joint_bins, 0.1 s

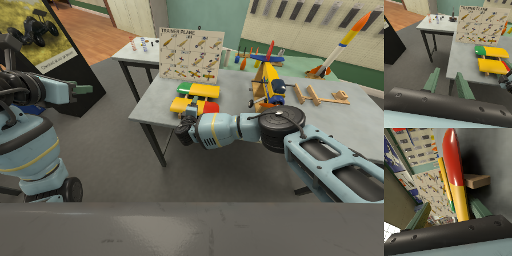R joints 100 1 -116 72 1 -84 28, 665 -17 63, 96 -20 -20, -19 4 -98, 85. L joints 56 23 12 133 -150 108 -6, 521 348 281, 83 -6 -56, -18 -97 -17, 39. Torso joints 423. Base. Head 0 53. Camera 180 0 522, 60 0 -80, 0 -100 0

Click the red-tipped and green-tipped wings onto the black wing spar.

127 127 129 123 128 132 127 198 128 128 128 128 128 128 128 90 128 128 128 128 128 128
